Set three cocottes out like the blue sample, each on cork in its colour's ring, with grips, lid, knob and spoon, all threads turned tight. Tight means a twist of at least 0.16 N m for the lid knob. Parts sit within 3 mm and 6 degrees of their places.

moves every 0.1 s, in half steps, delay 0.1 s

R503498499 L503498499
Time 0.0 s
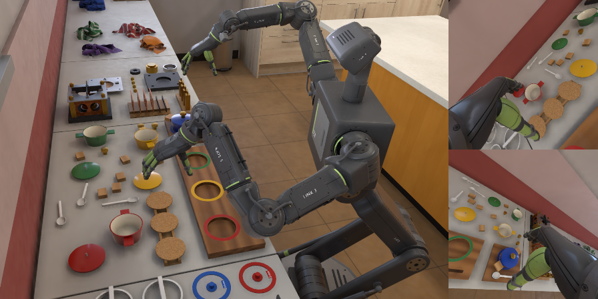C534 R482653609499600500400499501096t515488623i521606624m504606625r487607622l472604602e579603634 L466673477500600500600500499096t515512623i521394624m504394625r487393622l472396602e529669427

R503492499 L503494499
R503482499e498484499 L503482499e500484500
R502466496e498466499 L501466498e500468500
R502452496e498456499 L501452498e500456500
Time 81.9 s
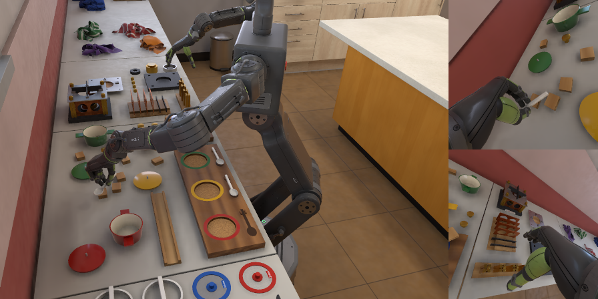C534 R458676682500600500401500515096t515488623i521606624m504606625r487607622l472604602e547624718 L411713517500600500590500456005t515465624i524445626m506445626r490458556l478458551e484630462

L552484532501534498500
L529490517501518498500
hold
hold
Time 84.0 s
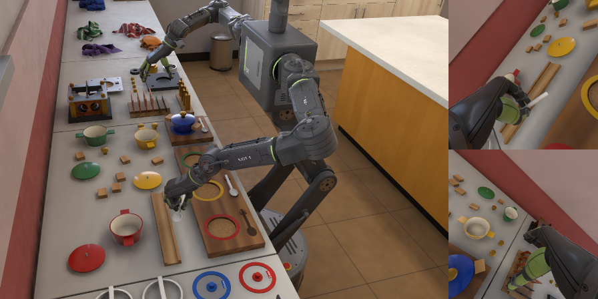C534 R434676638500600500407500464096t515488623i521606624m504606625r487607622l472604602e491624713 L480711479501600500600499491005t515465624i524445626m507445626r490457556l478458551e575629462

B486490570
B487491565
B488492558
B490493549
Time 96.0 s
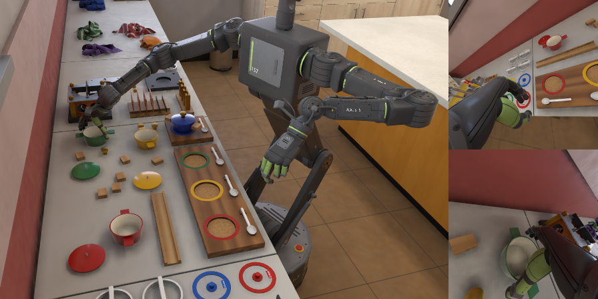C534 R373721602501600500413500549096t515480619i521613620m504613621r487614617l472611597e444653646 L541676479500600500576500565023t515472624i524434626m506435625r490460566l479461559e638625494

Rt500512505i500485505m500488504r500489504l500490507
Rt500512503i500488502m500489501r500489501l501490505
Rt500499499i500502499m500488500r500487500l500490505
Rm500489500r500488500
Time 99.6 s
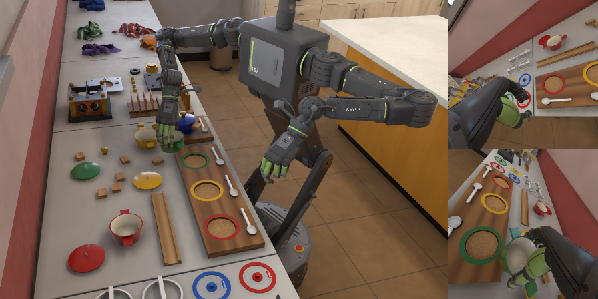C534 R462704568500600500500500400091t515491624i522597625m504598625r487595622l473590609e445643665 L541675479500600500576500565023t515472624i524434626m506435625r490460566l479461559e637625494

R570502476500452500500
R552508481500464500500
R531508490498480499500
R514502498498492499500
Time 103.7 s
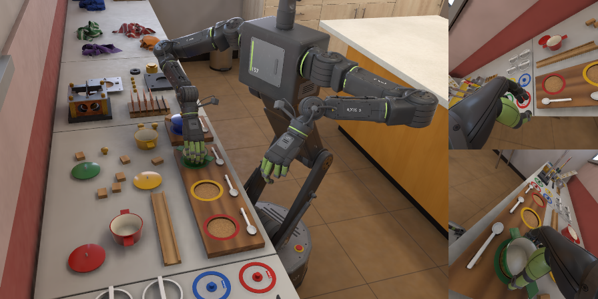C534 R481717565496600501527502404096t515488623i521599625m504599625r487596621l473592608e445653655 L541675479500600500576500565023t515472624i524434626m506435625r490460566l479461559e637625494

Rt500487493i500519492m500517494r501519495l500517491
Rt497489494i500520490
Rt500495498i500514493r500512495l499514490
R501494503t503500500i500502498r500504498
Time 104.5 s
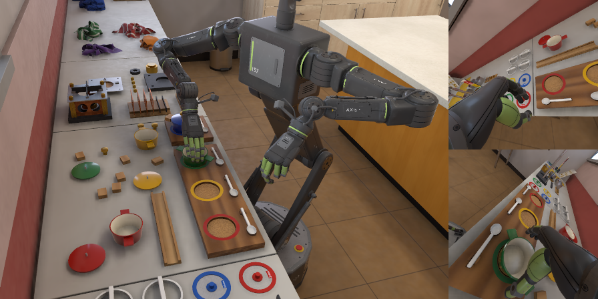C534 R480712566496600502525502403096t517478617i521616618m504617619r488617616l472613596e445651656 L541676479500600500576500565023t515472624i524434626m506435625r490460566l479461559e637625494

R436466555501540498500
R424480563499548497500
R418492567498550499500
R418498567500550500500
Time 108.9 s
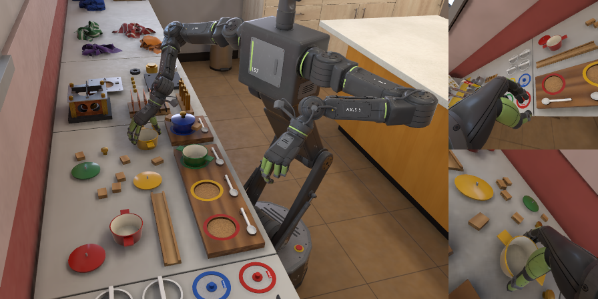C534 R428722598499600500422500437096t515487623i521605625m504604625r488604621l472603603e453642683 L541675479500600500576500565023t515472624i524434626m506435625r490460566l479461559e637625494

Rt501498500i500504499m500488500r500488500l500492504
Rt500506502i499495502m500500501r500498500l500497501
Rt500525504i499484503m500498500
Rt500544503i499475504m501494501
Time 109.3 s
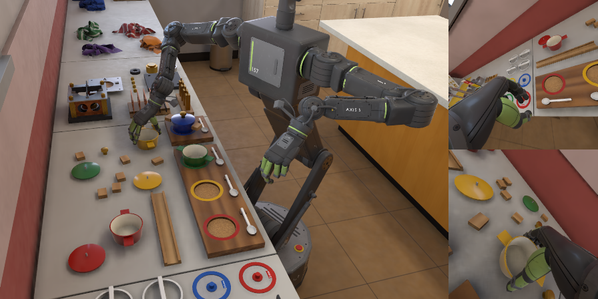C534 R428722598499600500422500437096t515486623i521603625m504597626r488594621l473595607e453642683 L541675479500600500576500565023t515472624i524434626m506435625r490460566l479461559e637625494

Rt501549502i499475503m501490500r500497500
Rt502547501i499475503r500495501
Rt503545501i499475503m500491500r500498500
Ri499475503r500502500
hold
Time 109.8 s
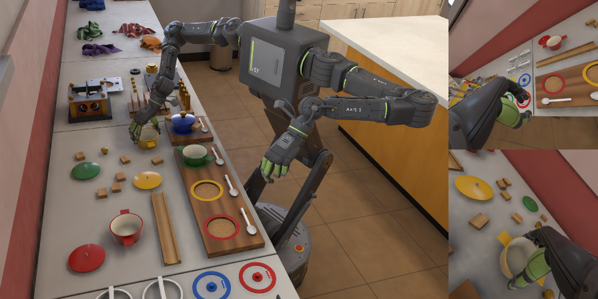C534 R428721598499600500422499437095t514489623i522602625m504596626r488594622l473593608e454642684 L541675479500600500576500565023t515472624i524434626m506435625r490460566l479461559e637625494

R500498500501502498500i498475503r500499500
R500482500i498475503r500495500
R501462498
R504434491500498500500t503544501i498477502m501489499r500499500
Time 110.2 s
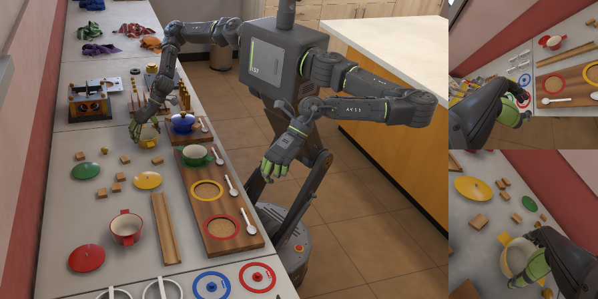C534 R428720598500600501421500438093t514491623i522601626m503597626r487594622l473593608e454642684 L541675479500600500576500565023t515472624i524434626m506435625r490460566l479461559e637625494

R513408480500494500500r500501500
R529410458500490500500
R545426437500486500500t501541501m500486500r501493501
R557452420500482500500
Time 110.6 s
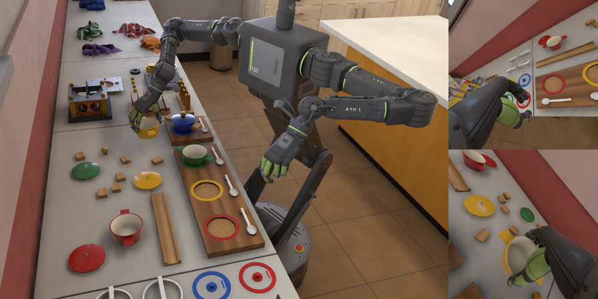C534 R432703592500600500425500434091t516494624i521600625m504599626r487596621l473593608e453638684 L541675479500600500576500565023t515472624i524434626m506435625r490460566l479461559e637625494

R560474413500478500500e468528429
R564488410500478500500e468528418
R565492408498480499500t499541500i500479503e472530409
R565496413498480499500e480530408
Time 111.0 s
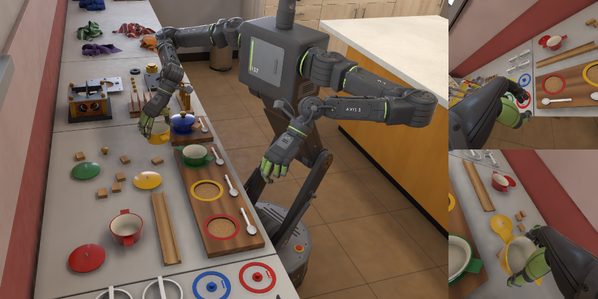C534 R447699570500600500437501422091t516493624i521600625m503599626r487595622l473593608e445645664 L541675479500600500576500565023t515472624i524434626m506435625r490460566l479461559e637624494

R566496411499478502500e484528403
R564494410499478502500t498540500e490522399
R563494412498478499500
R565496413498480499500
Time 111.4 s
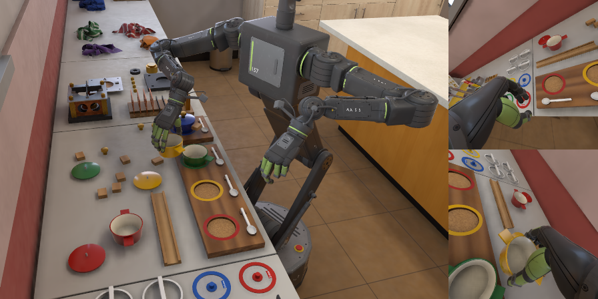C534 R461699550500600500451500413091t516494624i521600625m503599626r487595622l473593608e443651643 L541675479500600500576500565023t515472624i524434626m506435625r490460566l479461559e637624494

R566496411498480499500
R564494410498478499500t497540500m501485500e516508400
R562496414500478500500e521502404
R561504417499480502500e527506409
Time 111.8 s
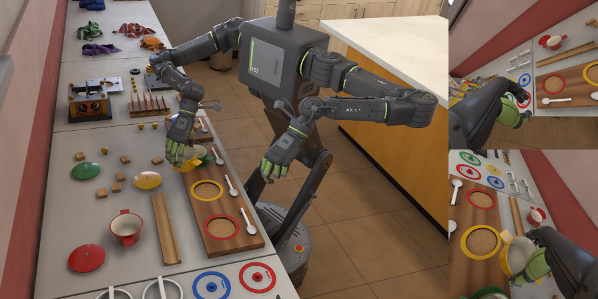C534 R475699530501600501466501406091t514494624i521600625m504599626r487596622l473593608e446653621 L541675478500600500576500565023t515472624i524434626m506435625r490460566l479461559e637624494

R556512424497482501500e530508422
R541522448498488499500
R523526473498494499500
R509518491
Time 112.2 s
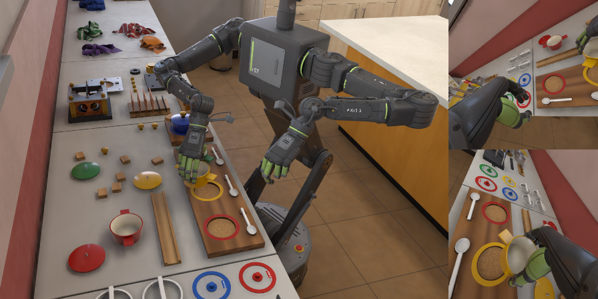C534 R484703517500600501475501403091t514494624i522600625m504599626r487596622l473593608e451655609 L542676478500600500576500565023t515472624i524434626m506435625r490460566l479461559e637625494

R500502500
hold
hold
Rt500540501r501493500
hold
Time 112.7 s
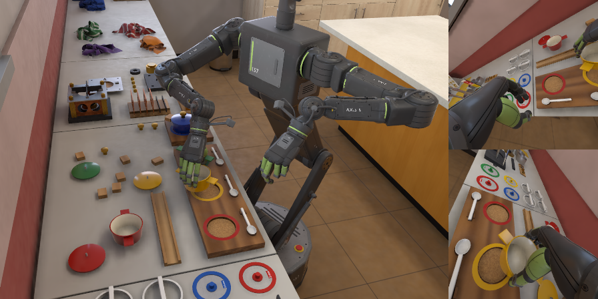C534 R484705517500600500475500403091t514493624i522600625m504599626r487596622l473594607e453657608 L541675479500600500576500565023t515472624i524434626m506435625r490460566l479461559e637625494

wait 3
R500494504
hold
R500494504
Rt501540501m500485500r501492501
hold
hold
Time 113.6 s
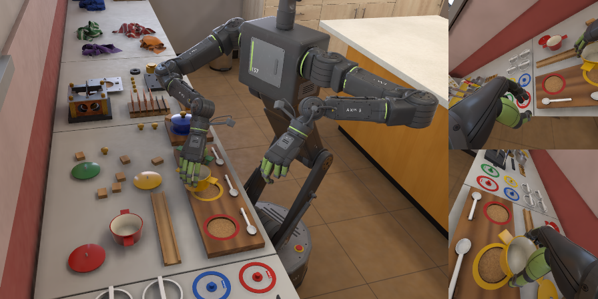C534 R484705517500600500475500403092t514493624i522600626m504599626r488595622l473594607e453657608 L541676479500600500576500565023t515472624i524434626m506435625r490460566l479461559e637625494

R512504507501498503500
R524514511500496504500
R534522513501496507500
R535522515501498507500
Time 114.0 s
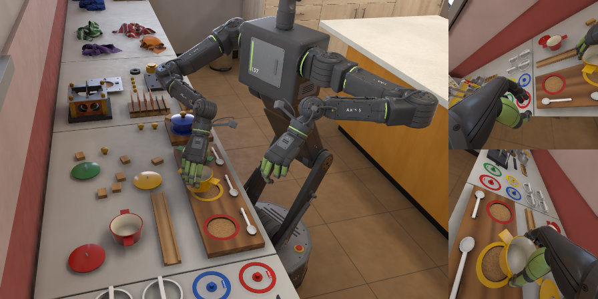C534 R487707518499600500476500403091t515493624i522600626m504599626r488595622l473594607e453658608 L541676479500600500576500565023t515472624i524434626m506435625r490460566l479461559e637625494

R531526514500498504500
R522526510500498504500
R512522507
R505516504
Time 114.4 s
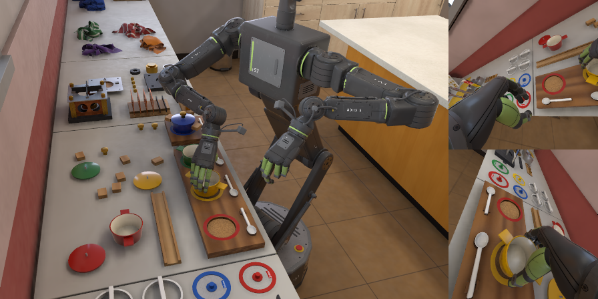C534 R493714520495600501478500402091t515493624i522600626m504599626r488595622l473595607e456662607 L541675479500600500576500565023t515472624i524434626m506435625r490460566l479461559e637625494

R501506503
hold
hold
R499502502t500520503i499490502m500493500r501497500l500501500
Rt500499500i500499500m500499500r500499500l500500501
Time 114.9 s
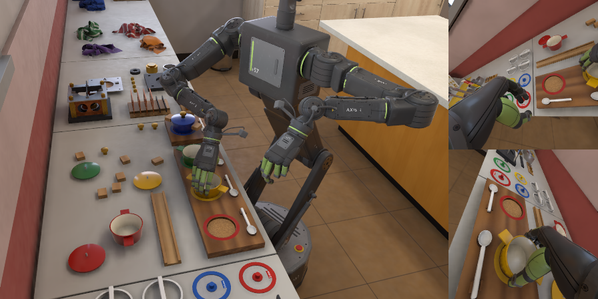C534 R494717520494600501478499402092t515493624i522600626m504599626r488595622l473595607e457664607 L541675479500600500576500565023t515472624i524434626m506435625r490460566l479461559e637625494

Rt500498500i500502500m500502500r500502500l500502499
Rt500498499i500504499m500504500r500504500l500503498
R500500504t500495498i500509496m500511497r500513498l499512494
Rt500486492i500515492m500515494r500517495l500515491
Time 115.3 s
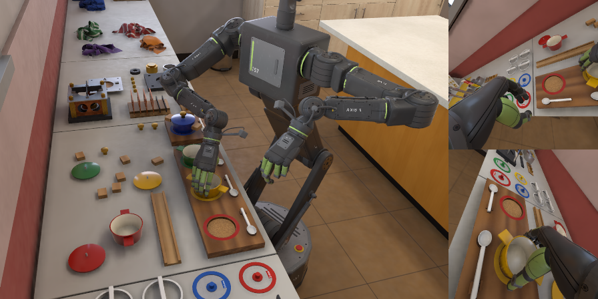C534 R494717520494600501478500402096t515487622i522604625m504602626r487599622l473595607e457664607 L541675479500600500576500565023t515472624i524434626m506435625r490460566l479461559e637625494

Rt500486492i500512492r500514495
Rt500494496i500505497r500509496
hold
Rt501503502
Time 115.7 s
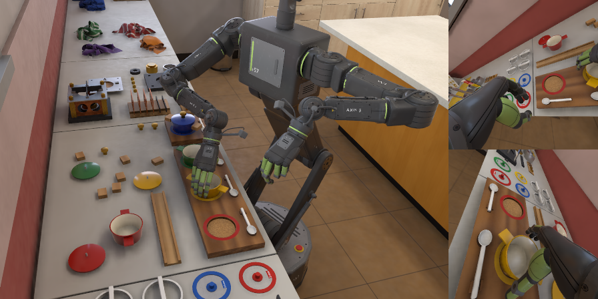C534 R494717520494600501478500402096t515475616i522617617m504616620r487616616l474607600e457664607 L541676479500600500576500565023t515472624i524434626m506435625r490460566l479461559e637625494

hold
hold
R499488502t499500500
R497472503e492482494
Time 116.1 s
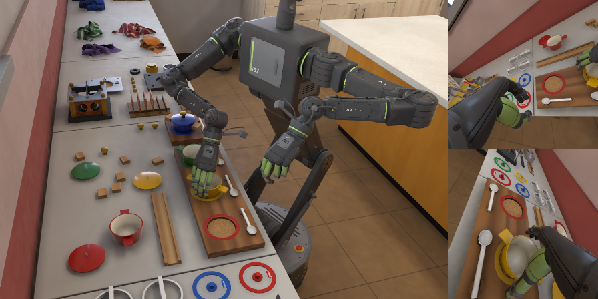C534 R494717520494600501478500402096t516477618i521616618m504616620r487617616l474607600e457664607 L541675479500600500576500565023t515472624i524434626m506435625r490460566l479461559e637625494

R477464507500510500500e486478502
R445466515499528497500e482484516
R419472521499540497500
R404482525499548497500
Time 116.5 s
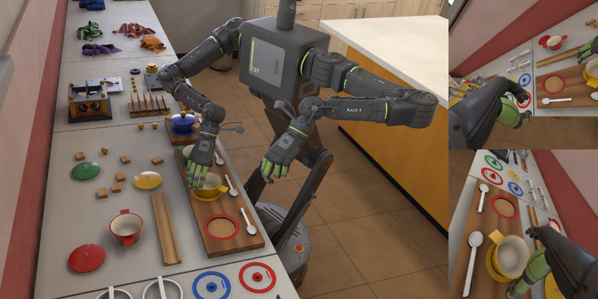C534 R485710522496600502465500406096t515477618i521616618m504616620r487617616l474607600e453660610 L542676478500600500576500565023t515472624i524434626m506435625r490460566l479461559e637625494

R397488525499550497500
R395492526499552497500
R397492525497550497500e488492523
R402494524496548498500
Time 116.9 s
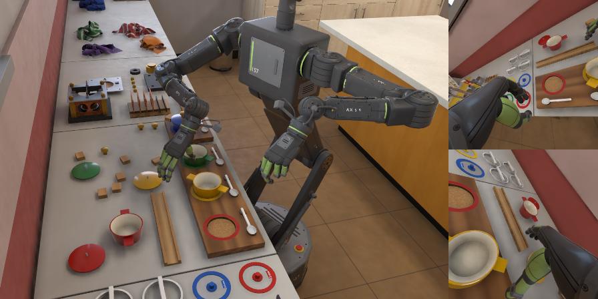C534 R463708527499600502432501426096t515477618i521616618m504616620r487617616l474607600e450659617 L541675479500600500576500565023t515472624i524434626m506435625r490460566l479461559e637625494

R415494524498542499500
R435496517500532500500l499504497
R459496513500520500500
R484496506499510502500
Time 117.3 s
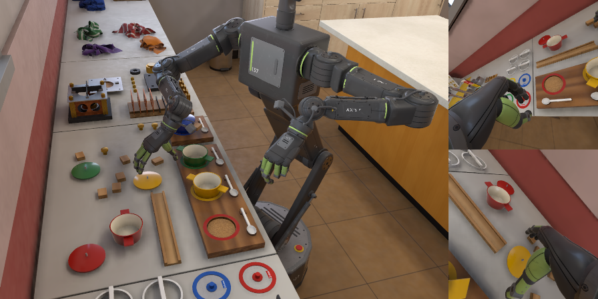C534 R446707531501600501415501448096t515477618i521616618m504616620r487617616l474607600e449659619 L541675479500600500576500565023t515472624i524434626m506435625r490460566l479461559e637625494

R498498504499502502500
Rl499504497
hold
B503502500
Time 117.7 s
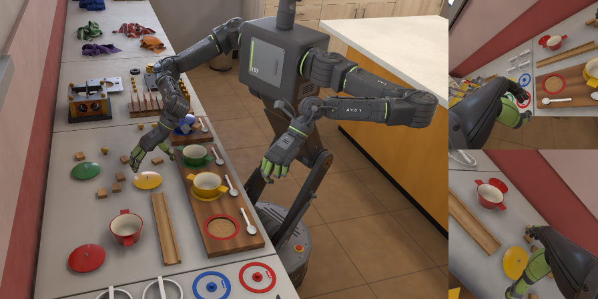C534 R445707531500600500413500450096t515477618i521616618m504616620r487617616l473609599e449659619 L541675479500600500576500565023t515472624i524434626m506435625r490460566l479461559e637625494

Rl499504497 B511507501
B523515503
R498502495 B535523505
Rl499502498 B543528506
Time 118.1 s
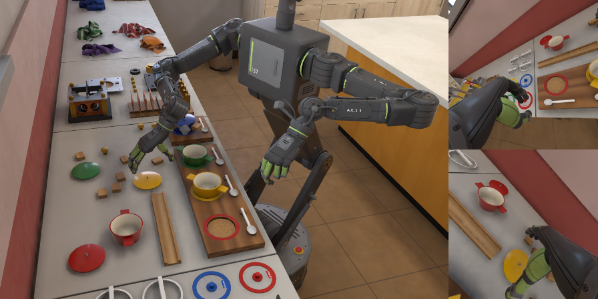C534 R444706527500600499414499450096t515477618i521616618m504616620r487617616l473612597e448659613 L541674475500600499576501565023t515472624i524434626m506435625r490460566l479461559e636625489

B548531506
B550533506
B549532506
B543529506
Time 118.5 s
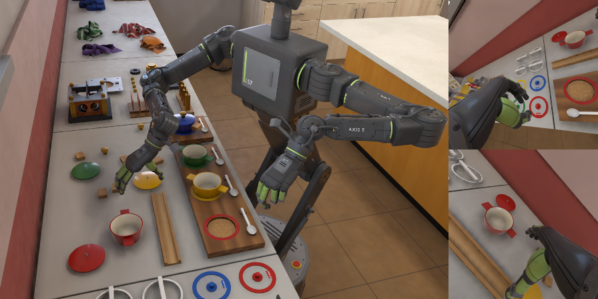C534 R438707496500600500415500448096t515477618i521616618m504616620r487617616l472611598e439659581 L535676446500600500575500567023t515472624i524434626m506435625r490460566l479461559e630625461

B535523505
B525517504
B513509502
hold
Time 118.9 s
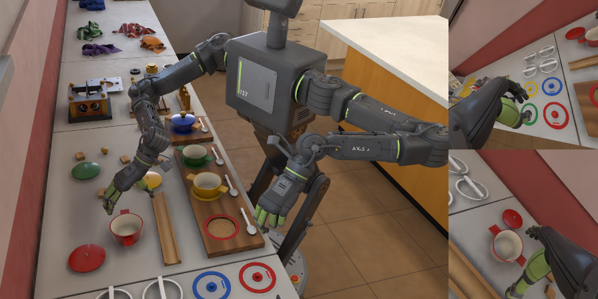C534 R434707478500600501415500447096t515477618i521616618m504616620r487617616l472611598e435659567 L533676429500600501574500568023t515472624i524434626m506435625r490460566l479461559e629625449

hold
hold
hold
hold
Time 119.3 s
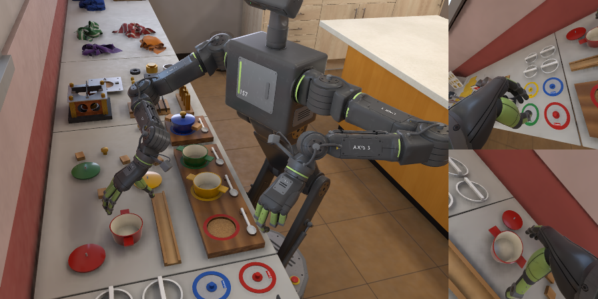C534 R435707480500600500415500447096t515477618i521616618m504616620r487617616l472611598e435659567 L533675431500600500574500568023t515472624i524434626m506435625r490460566l479461559e628625449

hold
hold
hold
hold
